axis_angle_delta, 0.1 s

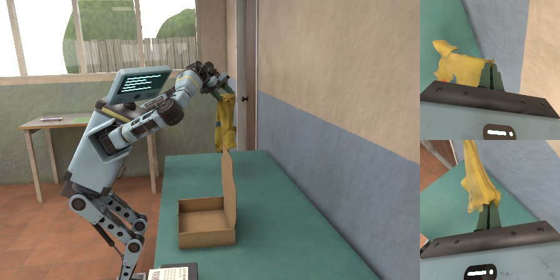R 614 -67 448, 60 28 -75, 73 -58 36, 3. L 715 108 446, 68 -21 -70, 58 -44 69, 3. Base. Camera 400 -1762 693, 9 96 -27, 99 -10 -3

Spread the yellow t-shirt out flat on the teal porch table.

right position: 3.2 0.0 0.0; rotation: -0.59 -0.69 0.41 8.5; gripper: 0.0
left position: 1.4 0.8 0.0; rotation: -0.45 -0.22 0.86 6.4; gripper: 0.0
base: 0.0 0.0 0.0
